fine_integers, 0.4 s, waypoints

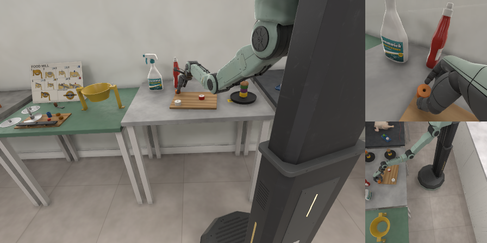R 896 98 45, 12 39 -91, 95 -30 0, 25, tips 20 26 148, 20 87 149, 8 52 88, -13 48 79. Base. Camera -408 429 620, 81 -21 -54, -30 -95 -7
89563,9833,4467,-23037,-16808,-4916,2505,1969,2569,14794,1987,8734,14923,789,5234,8774,-1334,4836,7883,0,0,0

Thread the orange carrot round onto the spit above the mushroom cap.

89563,9833,3867,-23010,-16883,-4892,477,1967,3555,14867,2091,7774,15012,786,5239,8989,-1332,4863,7942,-10,0,0
